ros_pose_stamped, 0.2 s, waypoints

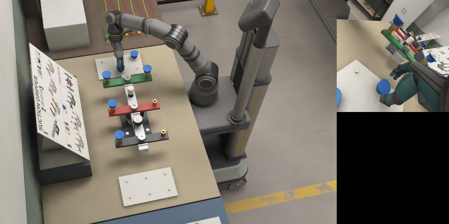R 431 -167 885, 0 0 -100, 12 99 0, 50, tips 12 8 104, 20 70 105, 5 71 105. Base. Camera 602 1211 2491, -17 -54 -82, -97 23 5
pose: {position: {x: 0.4310, y: -0.1672, z: 0.8854}, orientation: {x: -0.061, y: -0.998, z: 0.000, w: 0.001}}
gripper: {position: 0.0499}
thumb: {thumb_x: 0.0124, thumb_y: 0.0079, thumb_z: 0.1043}
index: {index_x: 0.0196, index_y: 0.0702, index_z: 0.1049}
middle: {middle_x: 0.0049, middle_y: 0.0707, middle_z: 0.1049}
base: {forward: 0.0000, left: 0.0000, turn_left: 0.000}

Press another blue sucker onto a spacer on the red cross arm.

pose: {position: {x: 0.4306, y: -0.1671, z: 0.8823}, orientation: {x: -0.067, y: -0.998, z: 0.000, w: -0.001}}
gripper: {position: 0.0502}
thumb: {thumb_x: 0.0124, thumb_y: 0.0082, thumb_z: 0.1043}
index: {index_x: 0.0195, index_y: 0.0704, index_z: 0.1049}
middle: {middle_x: 0.0049, middle_y: 0.0703, middle_z: 0.1049}
base: {forward: 0.0000, left: -0.0005, turn_left: 0.001}
